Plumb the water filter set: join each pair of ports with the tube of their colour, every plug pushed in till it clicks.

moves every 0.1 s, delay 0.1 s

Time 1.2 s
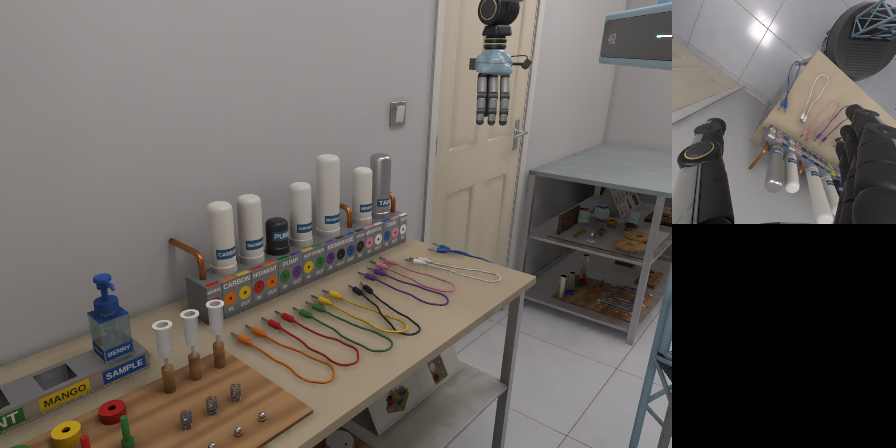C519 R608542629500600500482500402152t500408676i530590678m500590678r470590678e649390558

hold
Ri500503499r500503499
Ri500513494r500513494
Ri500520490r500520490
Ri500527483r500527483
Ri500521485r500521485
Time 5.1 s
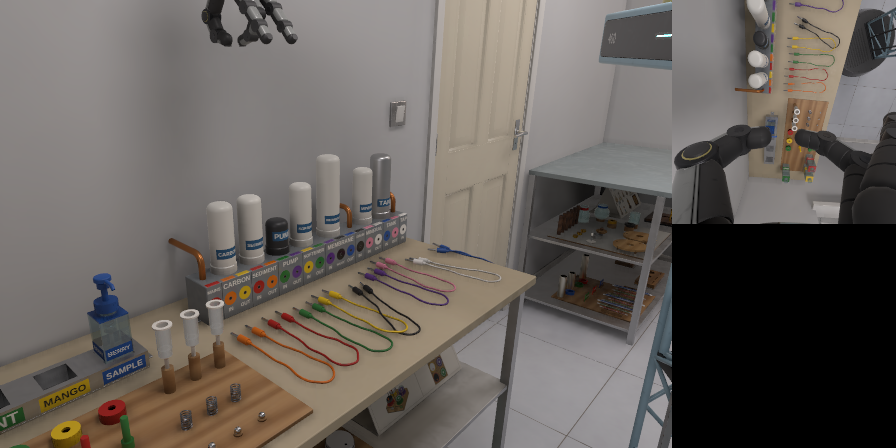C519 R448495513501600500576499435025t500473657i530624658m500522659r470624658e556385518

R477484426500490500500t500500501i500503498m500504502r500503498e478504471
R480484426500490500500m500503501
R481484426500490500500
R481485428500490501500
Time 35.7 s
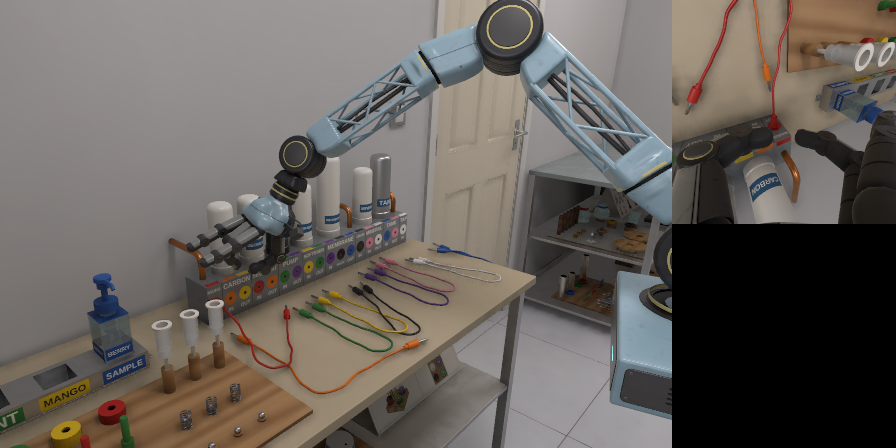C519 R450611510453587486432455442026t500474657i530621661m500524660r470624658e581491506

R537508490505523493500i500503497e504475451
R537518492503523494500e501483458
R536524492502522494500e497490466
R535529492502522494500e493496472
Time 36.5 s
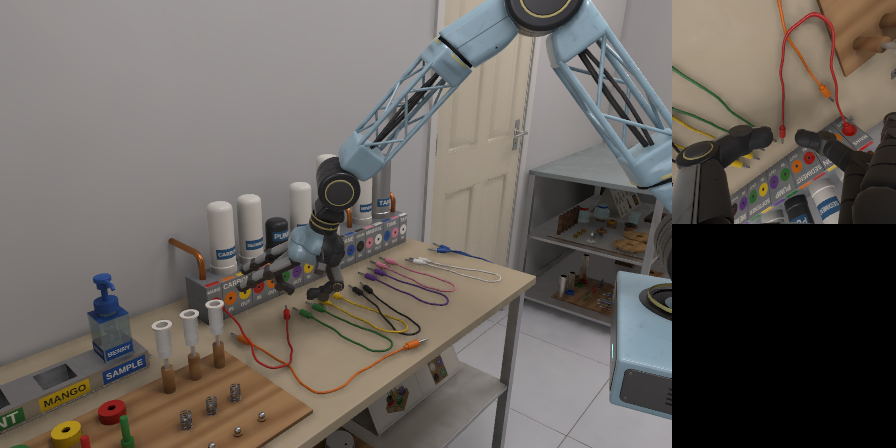C519 R482624503472594518404473495026t500474657i530625657m500524660r470625657e581477476

R551505489500532493500
R554502489499534492500
R554502489497534492500
R555506490496533493500
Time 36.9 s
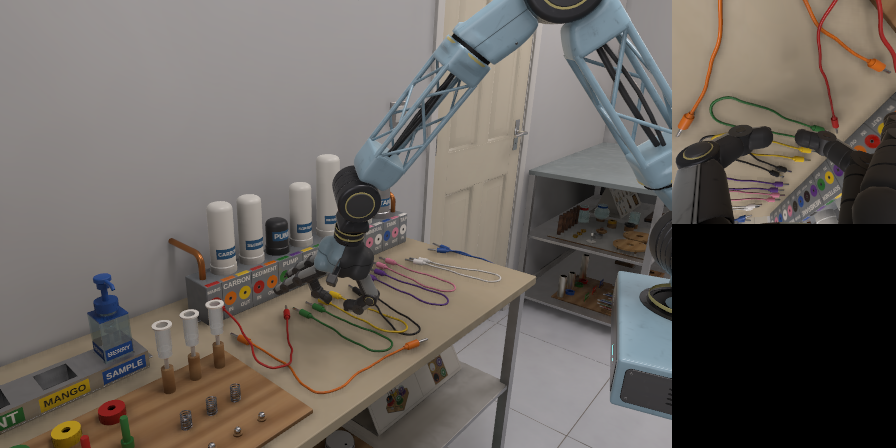C519 R503627499490596526409481538026t500474657i530625657m500524660r470625657e583474463

R555510489496531493500
R551517488496526494500
R546524490497520495500
R537524493498514497500
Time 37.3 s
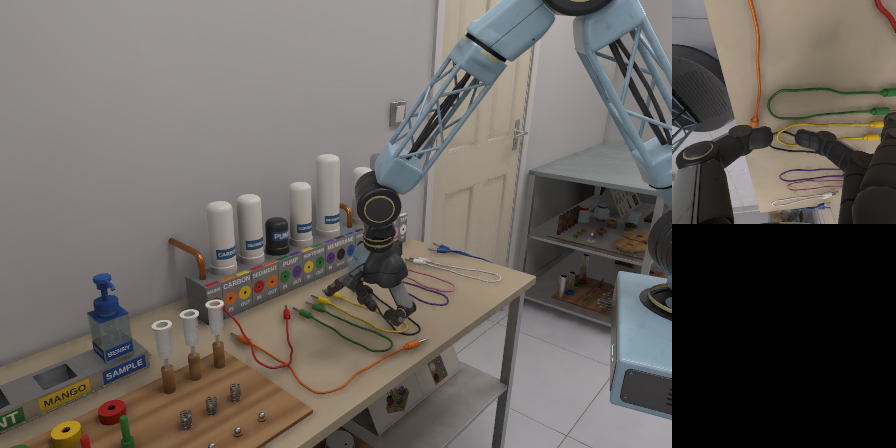C519 R526631494508598520433491574026t500474657i530625657m500524660r470625657e586471459

R526519495498509498500
R514510497
R505504499
hold
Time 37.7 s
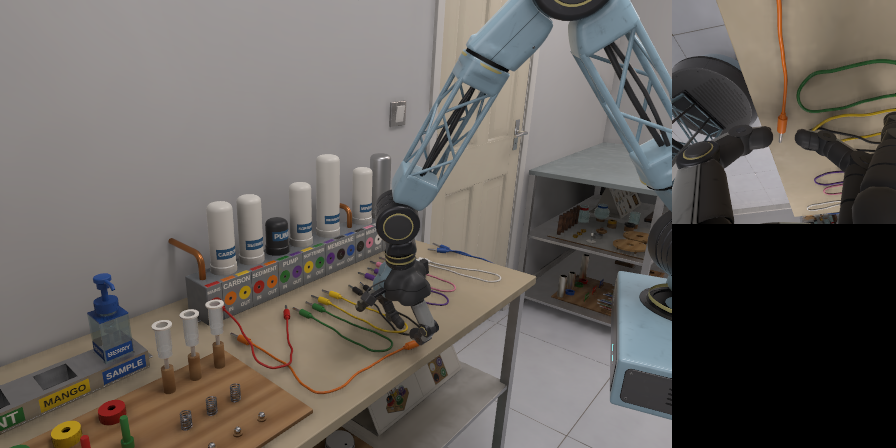C519 R537639492514598516445494583026t500474657i530625657m500524660r470625657e584473460

hold
R501509503
R502517504500499500500
R502520503
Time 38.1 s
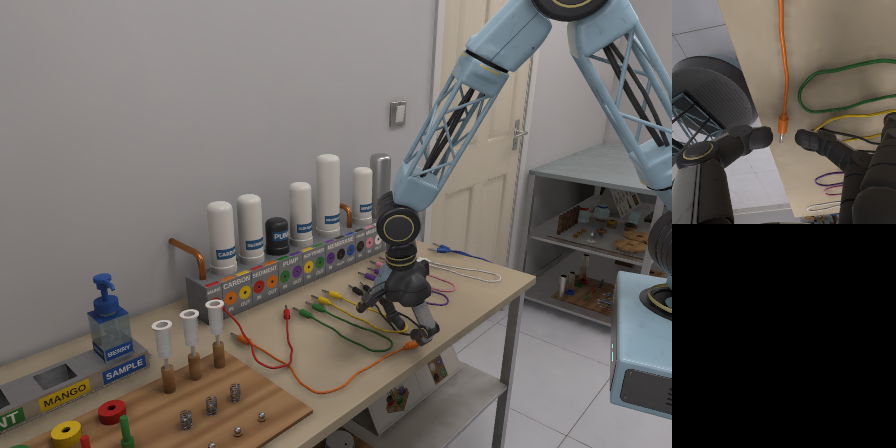C519 R538640492514598516444495583026t500474657i530625657m500524660r470625657e583474460

R501517501t500502500m500499500
R501513500t500505500m500496500
R500509500
R500504500m500496500
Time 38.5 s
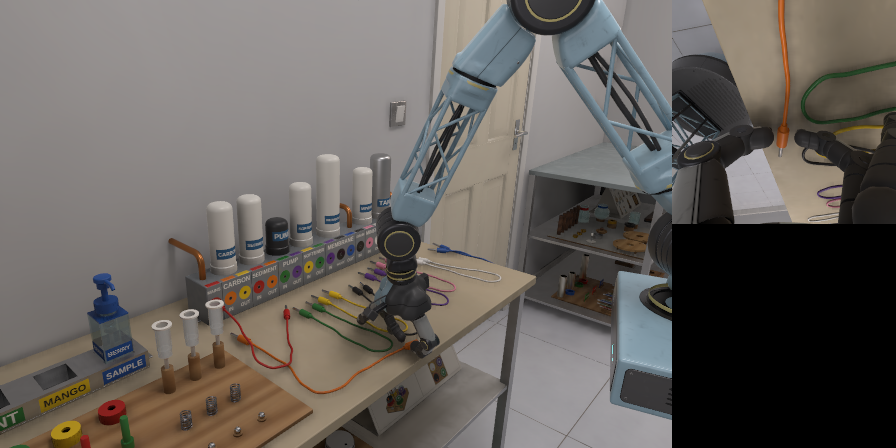C519 R538648493514598516444495582023t500476657i530625657m500522660r470625657e577478461

Rt500503500m500496500
Rt500503500m500496500
Rt500503500m500496500
Rt500504500m500496500
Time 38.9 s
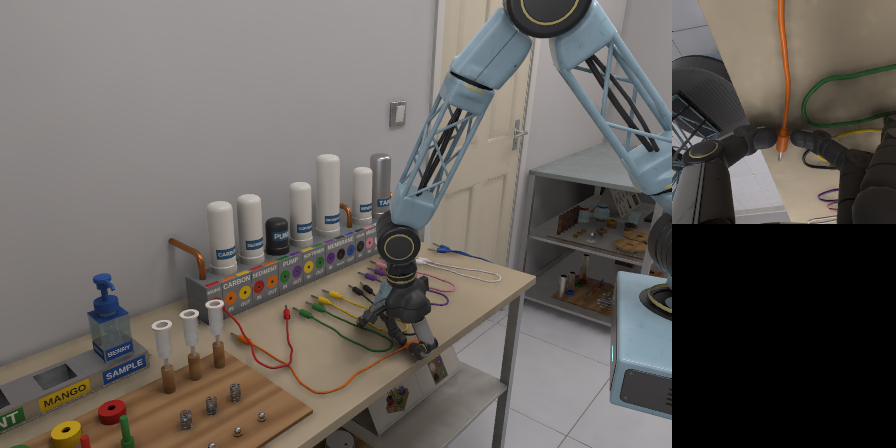C519 R538649493514598516444495582014t500480658i530625657m500517660r470625657e576478461

Rt500502498i500499501m500494497r500499501
Rt500511493i500494505m500481488r500494505
Rt500519487i500493506m500470477r500493506
Rt500523485i500493506m500466474r500492506
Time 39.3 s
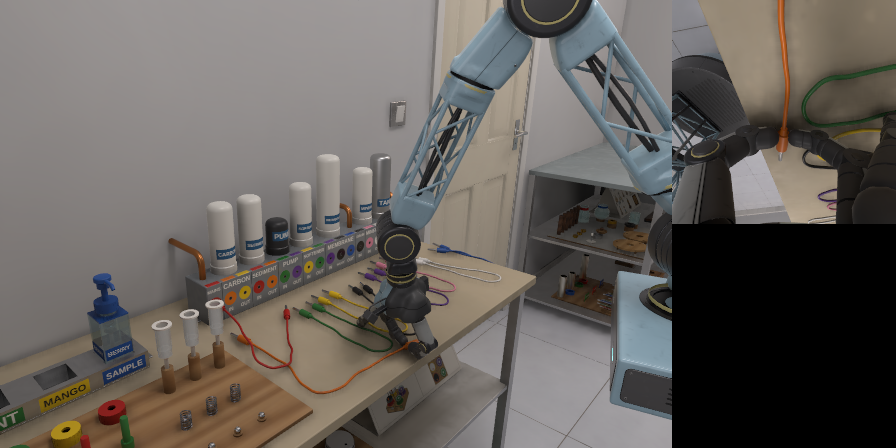C519 R538649493514598516444495582008t500482657i530624658m500514659r470623658e576478461

R501501500i500492506r500492506
Ri500492506r500492506
Rt500522485m500465474r500492505
Ri500492506r500492505
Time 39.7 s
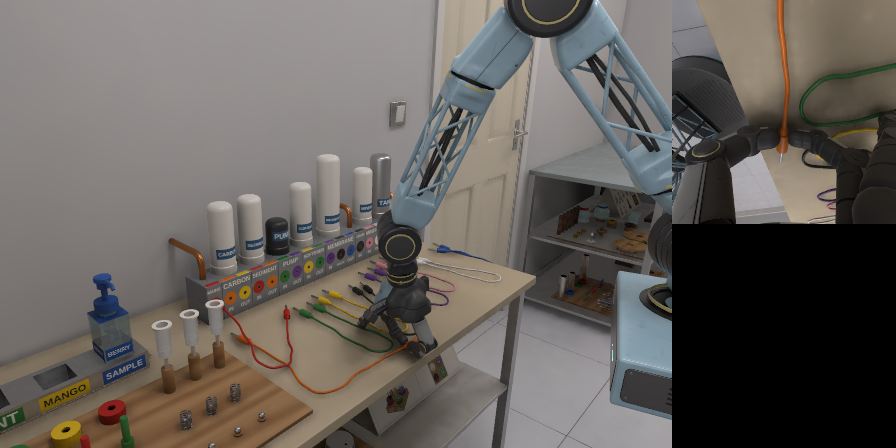C519 R538649493513598517444494582007t500484657i530621660m500514659r470613666e576478460

Rt500523485r500492505
Rr500492505
Rt500523484m500464473r500492505
hold
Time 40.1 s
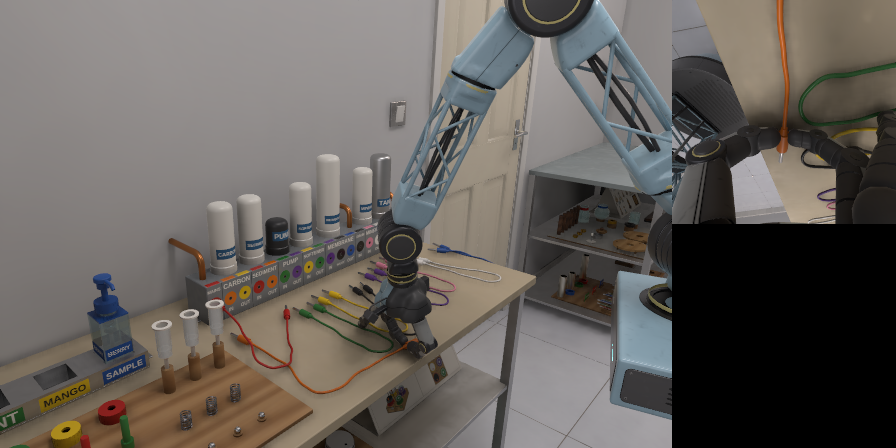C519 R538649493513598517444493582007t500484657i530620661m500514659r470604672e576478460

hold
Rt500524484i500492506m500464472r500496502
hold
R500494498499498498500
R496476496498495498500
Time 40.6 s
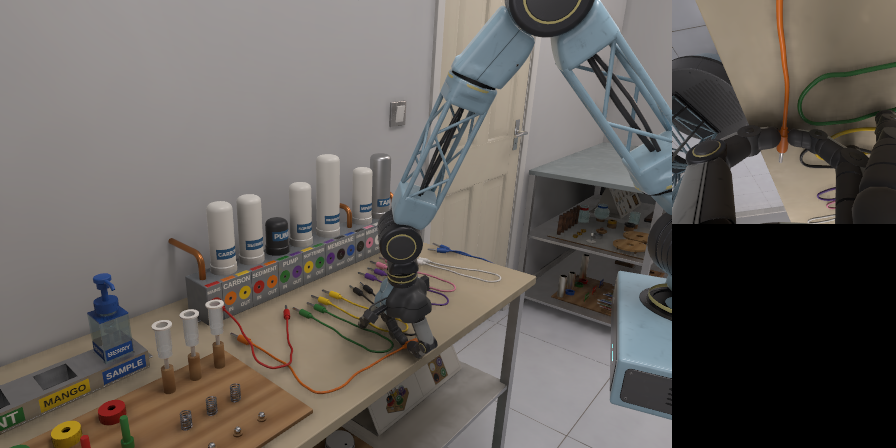C519 R538649493513598517444493582007t500484658i530618662m500514660r470601674e577478460

R491456493498489499500i500492505r500497501
R484441490499482499500i500492505
R478436486500476499500i500492505r500498501
R474435483500473499500i500492505r500497501
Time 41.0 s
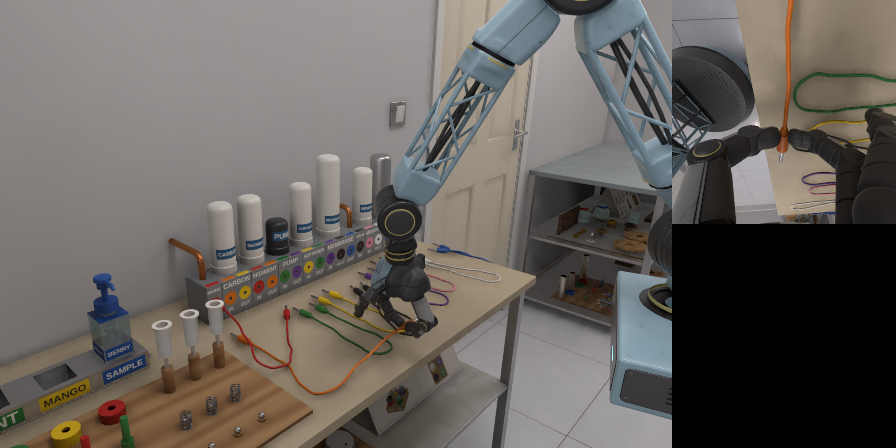C519 R535633490511598518431494573006t500484658i530608669m500514660r470597675e589470459

R474436483500471499500i500492505
R473437482500471500500i500493504
R472437482500470500500
R472437482500470500500
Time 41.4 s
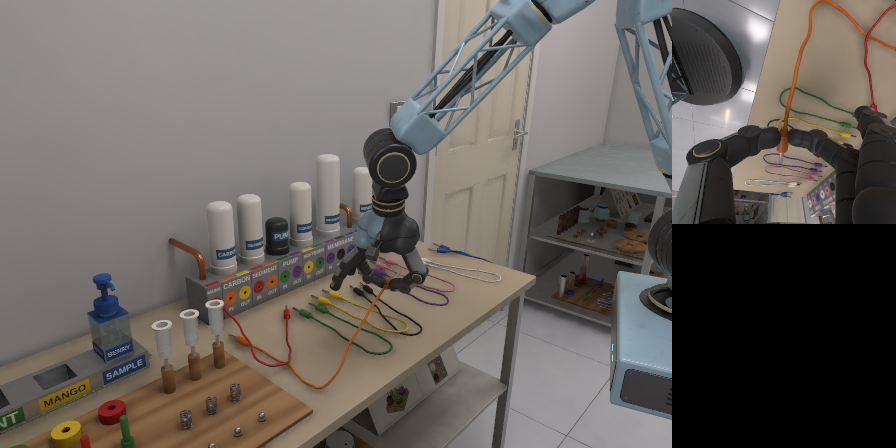C519 R523606483503598521408494539006t500484658i530599675m500514660r470594676e606461457

R473437483500471499500
R475436483501471499500
R478435485502471500500
R481433487502471501500
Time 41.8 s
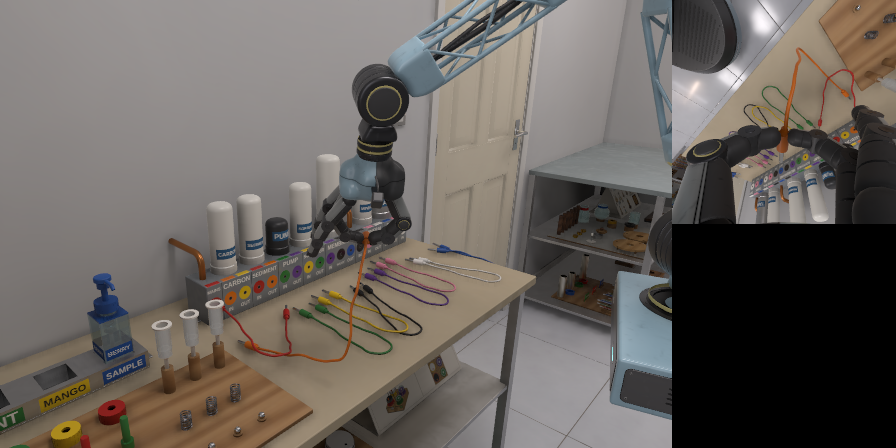C519 R512579476494598521400495496006t500484658i530597676m500514660r470594676e618457456

R483433489503471501500
R485433490504472501500
R486432491504473502500
R487433494503475502500
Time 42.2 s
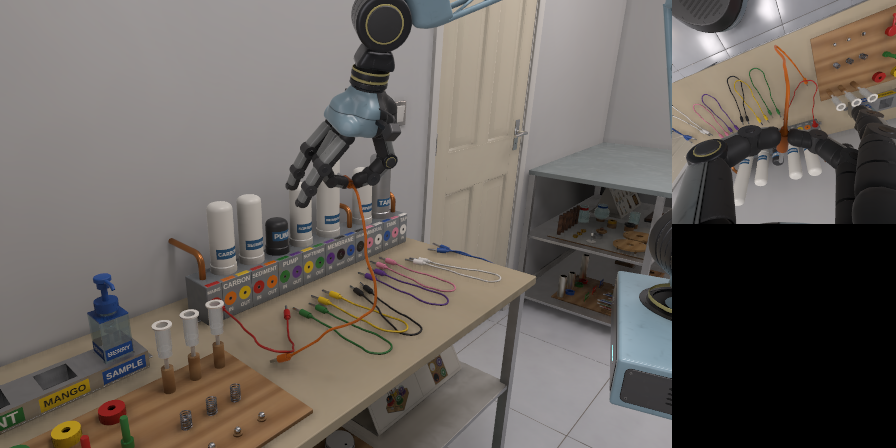C519 R504550470484596521411495455006t500484658i530597676m500514660r470594676e627454455

R487438499502479502500
R486448506502486501500
R486463511501493501500
R486485516
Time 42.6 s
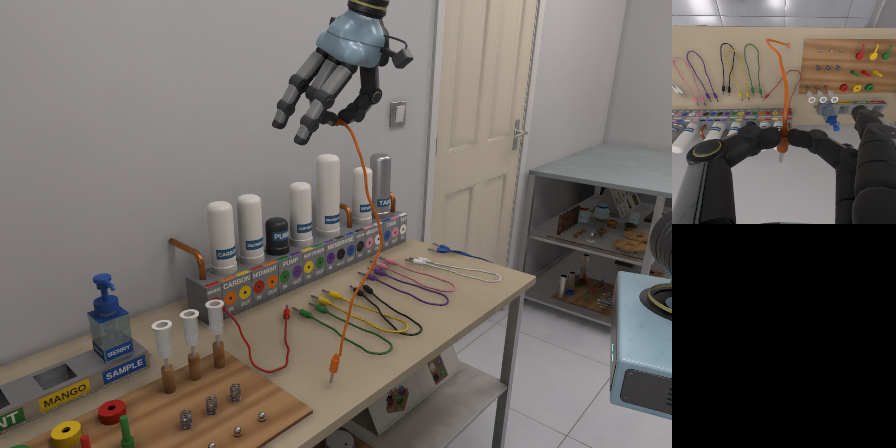C519 R499524469475595518429495430006t500484658i530597676m500514660r470594676e631454454

R486508519
R483528521
R478540524499500501500
R470543530497500503500
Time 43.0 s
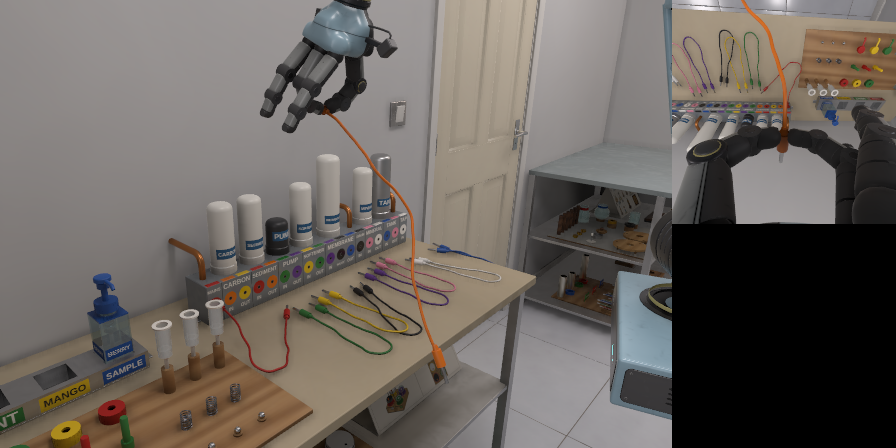C519 R493525477474595518431495428006t500484658i530597676m500514660r470594676e625455457

R463542534495500504500
R459544537493499505500
R460548535491499506500
R466556531490499508500
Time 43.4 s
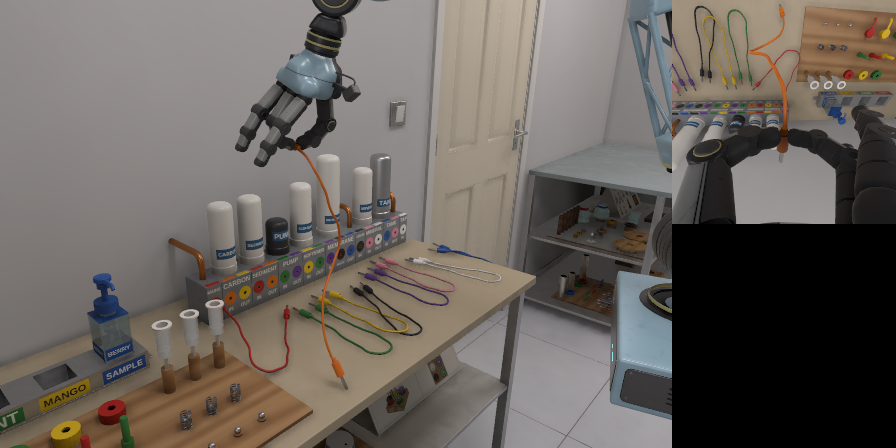C519 R478543490470595511431487428006t500484658i530597676m500514660r470594676e611460464

R473563524488499509500
R480568518487498510500
R485569515487498511500
R490568511487498510500
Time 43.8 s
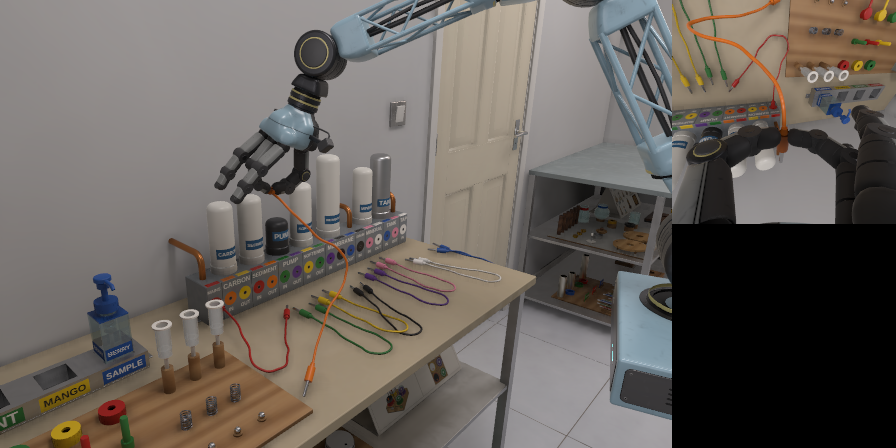C519 R465568500460592495435468431006t500484658i530597676m500514660r470594676e598467477

R493566508486498509500e483525546
R493568508485497508500e477531544
R492571509485496507500e471538543
R489570512487496506500e467544540
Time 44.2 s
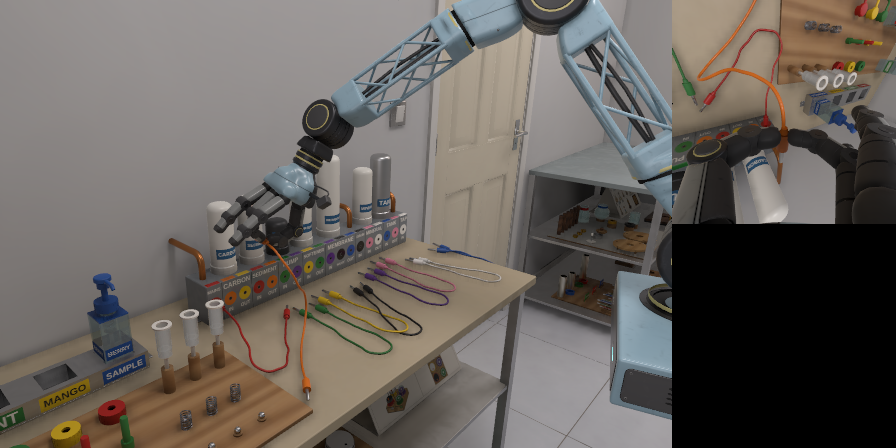C519 R461597504450584477442448437006t500484658i530597676m500514660r470594676e590478495

R487567514489497506500e466548535
R484561516491499507500e471550537
R481555519493500507500
R481543519496502507500e490547542
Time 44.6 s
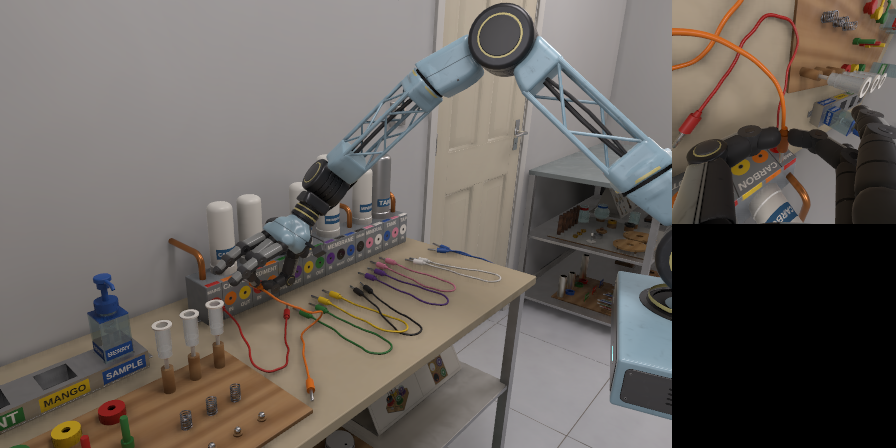C519 R455624509445574462450434444006t500484658i530597676m500514660r470594676e576497510

R484531516498503506500e497537534
R491516509499502504500e500521520
Re501508509
R499500500
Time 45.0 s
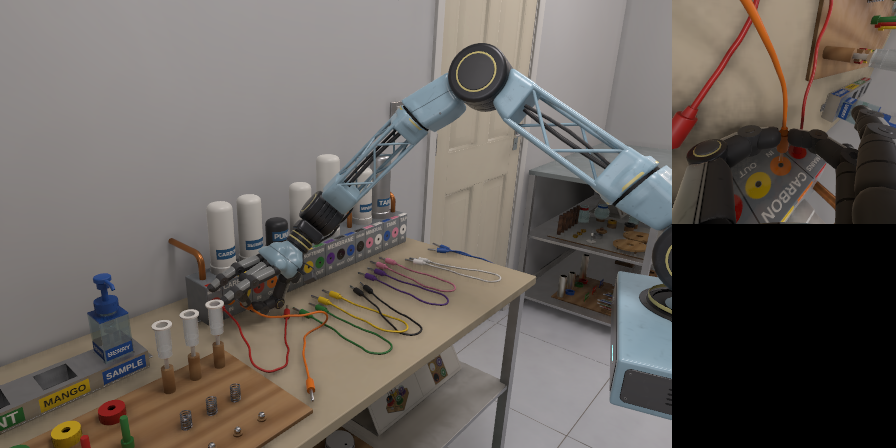C519 R449638516439569460454428448006t500484658i530597676m500514660r470594676e573512523

hold
hold
R498499501499501499500
R496498503
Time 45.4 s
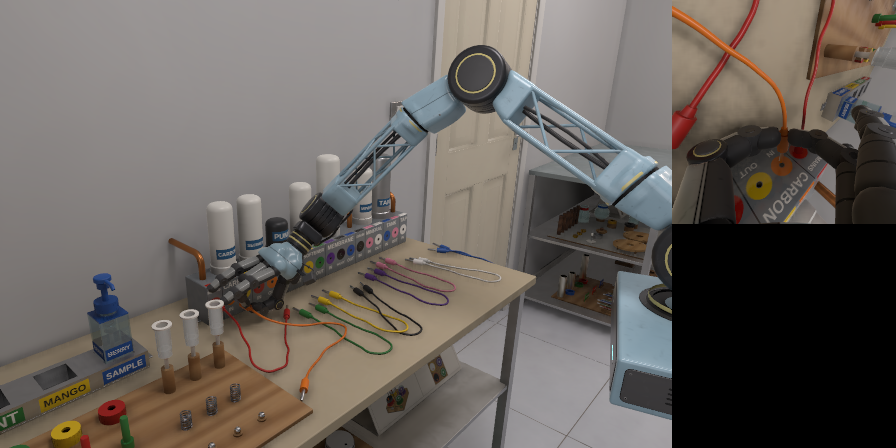C519 R448639516439568460454428448006t500484658i530597676m500514660r470594676e573513524

R495499504499500499500
R495500503
R496501502
R496501502
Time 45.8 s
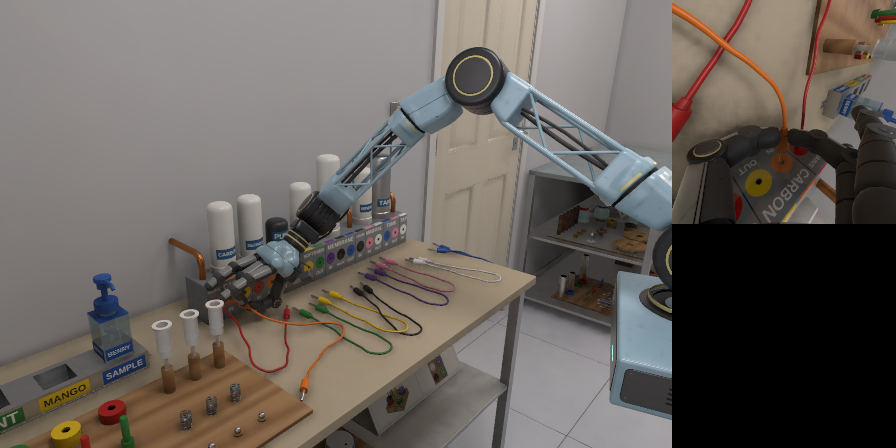C519 R446638517440568459453428449006t500484658i530597676m500514660r470594676e571514523

R495500504
R495499506
R495499506
R495499506
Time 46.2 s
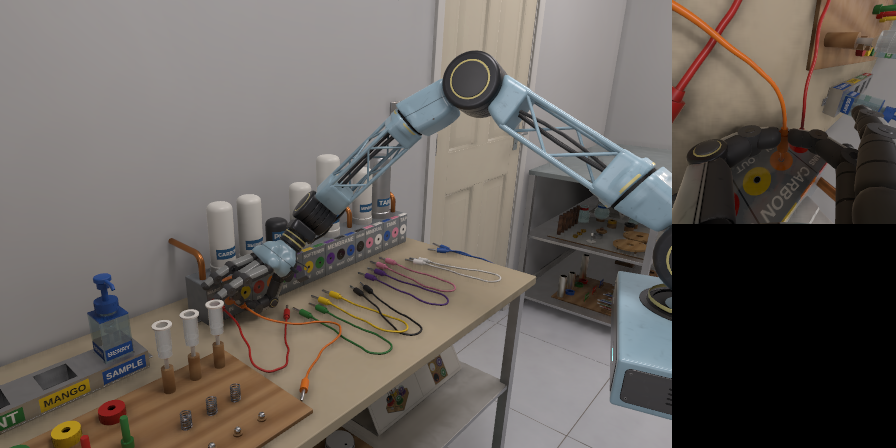C519 R444638519440568459453428449006t500484658i530597676m500514660r470594676e570515523

R496500505
R496500506
R497500504
hold
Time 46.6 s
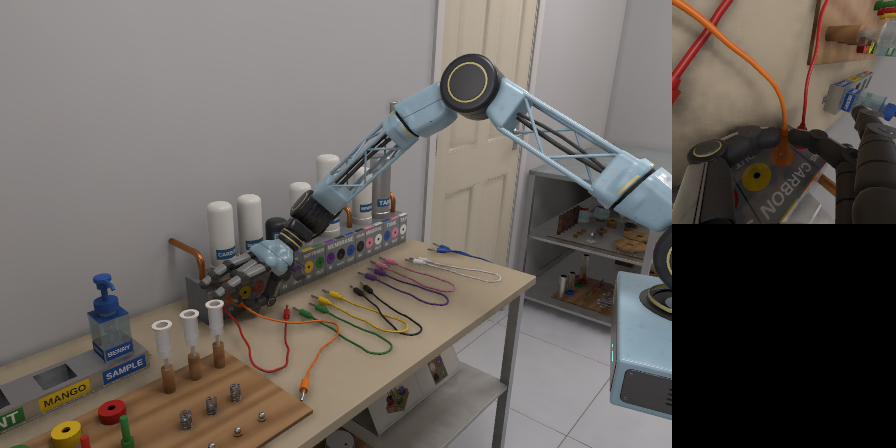C519 R443638520440568459453428449006t500484658i530597676m500514660r470594676e569517523

hold
R499500500
R499500499t500518488m500470479
Rt500506497m500488495
R500500500t500499500m500499500
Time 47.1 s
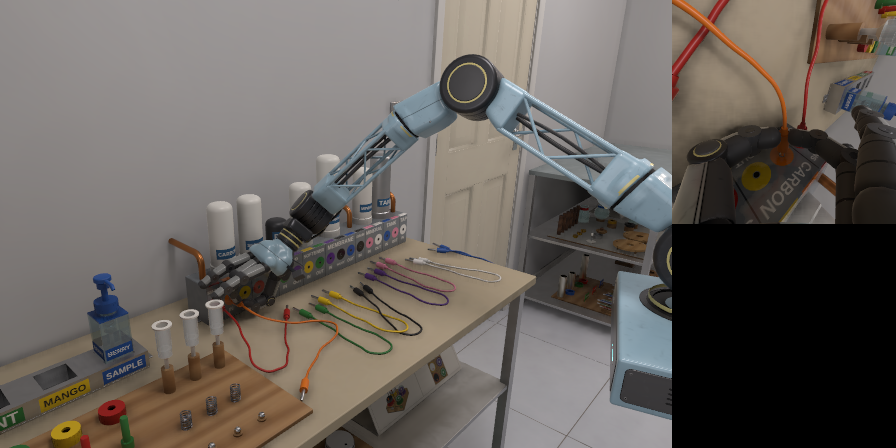C519 R443638520440568459453428449006t500484658i530597676m500514660r470594676e569517523

Rm500501500
Rt500500499
Rt500500499m500500499
Rt500497499m500502499
Rt500495500i500509495m500504500r500510495
Rt500495500i500516491m500504500r500519489
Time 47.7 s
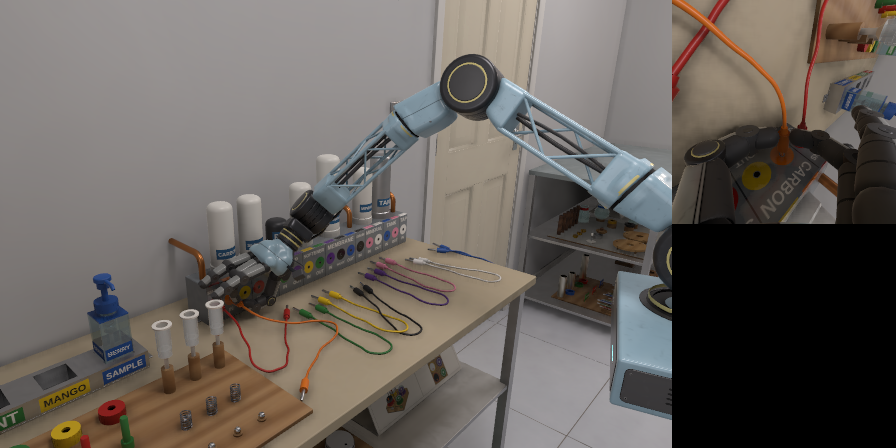C519 R443638520440568459453428449012t500481658i530597676m500517660r470594676e569517523

Rt500498500i500516490m500502500r500520488
Ri500514490r500519488
R501500498t500501500i500511492r500513491
R502500496501501501500t500503501i500511491m500498500r500509493
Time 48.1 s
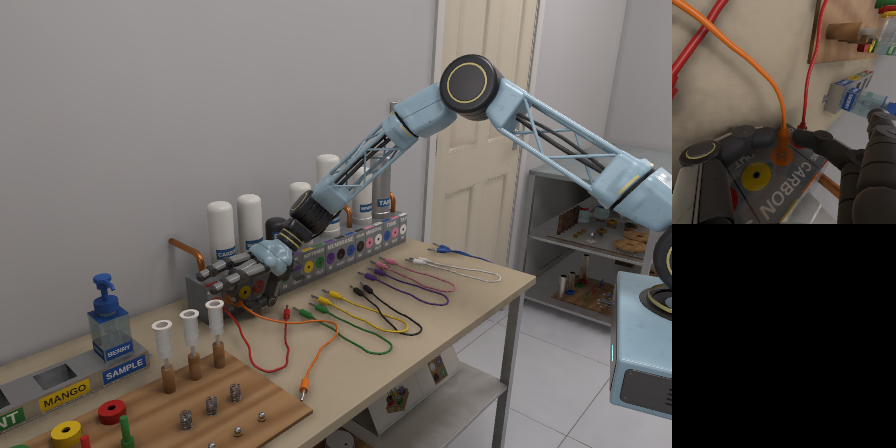C519 R442638520440568459453428449019t500478657i530614666m500520660r470616664e569517523

R503500496t500505501i500507494m500495500
R502500497t500505500m500495500
Rt500499500m500495500
Rm500498500
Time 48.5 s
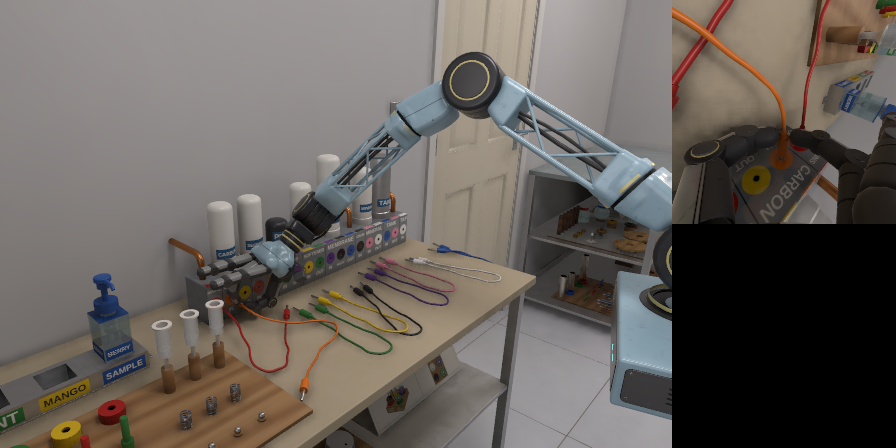C519 R443639519439568460453428449011t500481658i530624657m500516660r470625657e570516523

Rt500508495i500497503m500487492r500498501
Rt500518489i500493506m500475482r500495504
Rt500524484i500493506m500468474r500493506
R500500501t500521486i500492506m500469476r500492506
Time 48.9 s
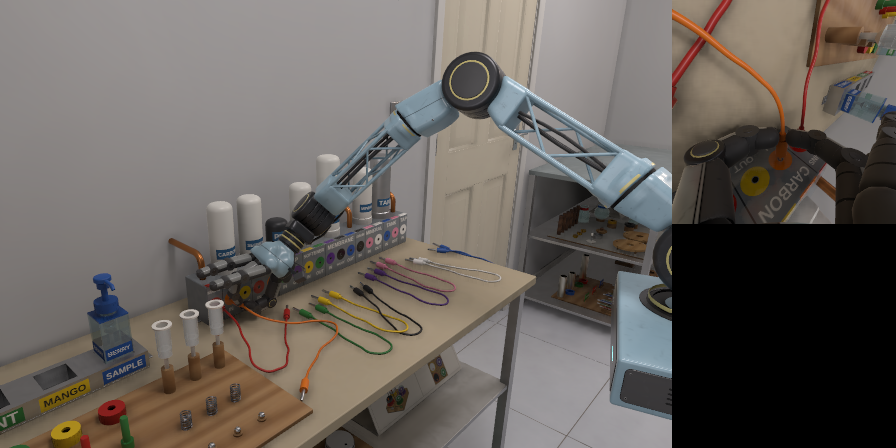C519 R443639519439568460453428449006t500483656i530622659m500512658r470622659e570516523

R498500502t500521487i500492506m500467475r500492506
R497499503t500521487i500492506r500492506
R494499507i500492505m500467474r500492505
R491499510t500522486i500492505m500466473r500492505
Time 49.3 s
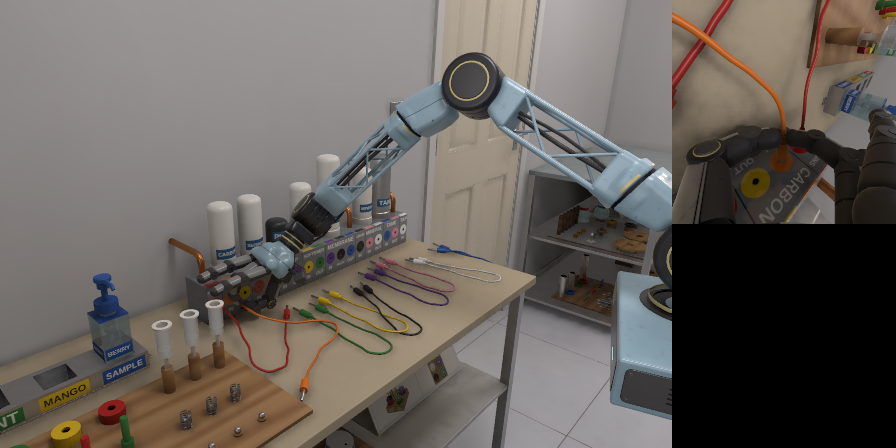C519 R443639518439568460453428449003t500485656i530612667m500511659r470613667e570516523

R488499513i500493504r500492505
R487499514i500493504r500492505
R490498511
R490498511t500523486i500495502r500496502
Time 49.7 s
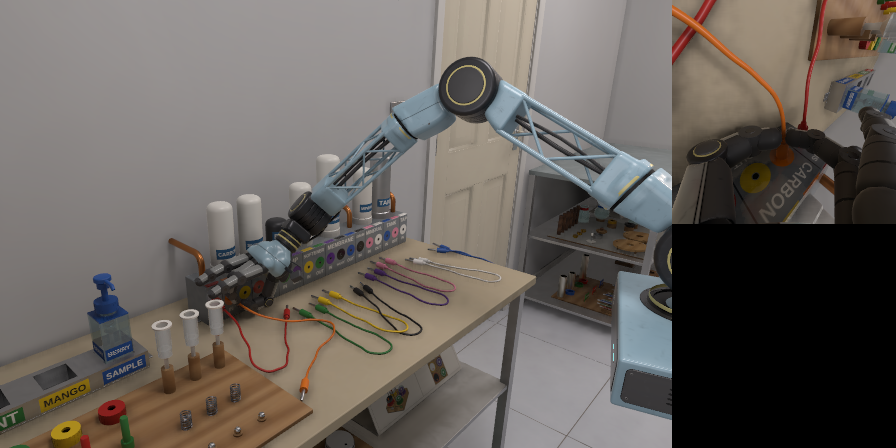C519 R441639520439568460453428449002t500485656i530603673m500511659r470603673e568518523

R492498508
R494498506i500496501
R495498506i500496502r500498500
hold
